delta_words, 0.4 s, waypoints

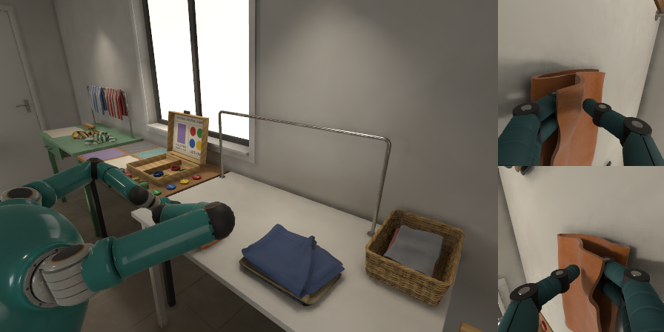R -180 643 912, 46 70 55, -45 71 -53, 5, tips 0 -10 143, 12 11 146, -12 12 145. L -317 644 1048, 44 71 55, 46 -71 54, 5, tips 0 11 144, 12 -11 146, -12 -12 146. Base. Camera 695, 0 36 93, 100 0 0

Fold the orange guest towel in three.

R right 4 up 5 away 5 tipaway 0 open 28t500485503i500513501m500513502 L right 3 up 5 away 4 tipaway 0 open 28t500516502i500487501m500487501
